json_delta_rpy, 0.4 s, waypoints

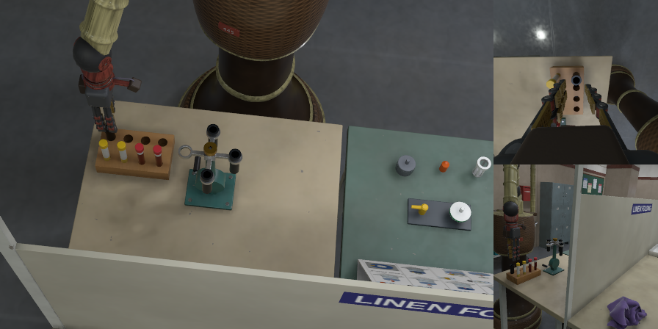R 570 -139 151, 0 1 -100, -92 -39 0, 41. Camera 1308 532 1908, -40 -16 -90, -45 89 4

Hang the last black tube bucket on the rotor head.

{"arm": {"position": {"x": 1.4, "y": -7.9, "z": -21.0}, "rotation": {"roll": -0.6, "pitch": -0.3, "yaw": -1.2}}}
